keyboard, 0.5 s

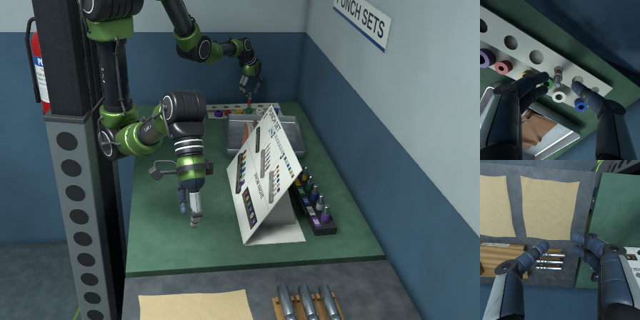R -78 660 842, 0 100 0, -29 0 96, 34, tips 0 -26 146, 12 25 147, -12 25 147. L 88 889 2049, 0 100 0, 82 0 58, 34, tips 0 26 146, 12 -25 146, -12 -26 146. Base. Camera 1798, 2 52 85, 100 -4 0

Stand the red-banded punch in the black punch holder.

L> f16 s1
